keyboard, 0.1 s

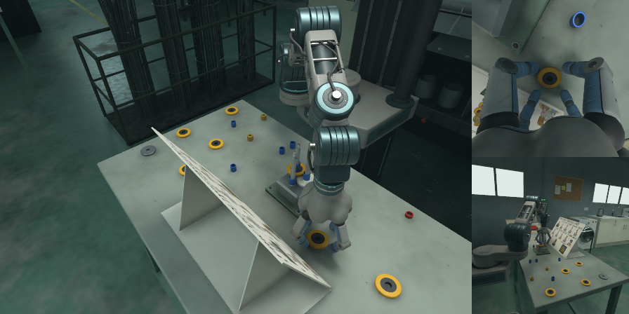R 155 623 438, 0 100 0, 47 0 -88, 66, tips 0 -42 158, 42 0 157, 0 42 157, -42 0 158. Base. Camera 1503, -4 65 76, 100 6 0

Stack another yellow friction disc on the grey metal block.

> f4 x10 thumb 0 1 0
